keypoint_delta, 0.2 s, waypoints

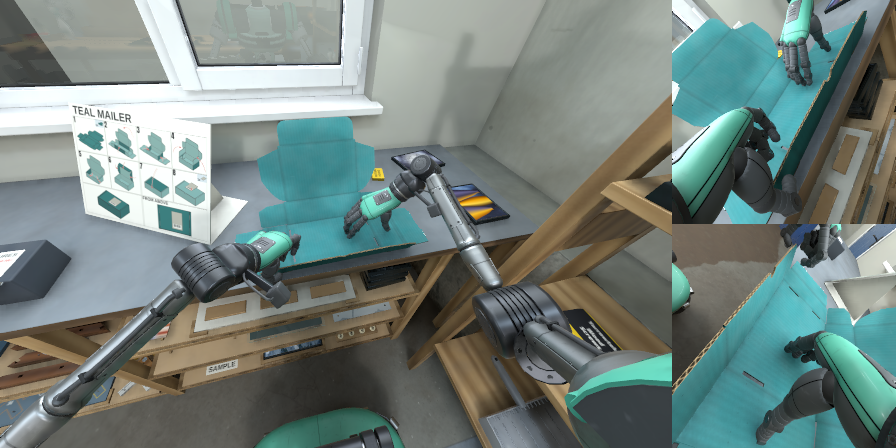R 109 466 434, -5 99 11, -97 -3 -24, 96, tips 15 -11 122, 21 106 124, 4 107 126, -13 106 122, -28 105 102. L -97 435 291, 8 98 20, -41 21 -89, 29, tips 16 -16 107, 16 -77 107, 7 -44 75, -10 -40 66, -21 -39 60. Base. Head -12 36. Camera 1261, 2 71 70, 100 -3 0

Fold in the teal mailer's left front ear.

R497511500509497497509505496t499496498i500500500m502493501l500501500 L481502530501499502497501495t500500500i500500500m500500500r500500500l500500500 B500500500
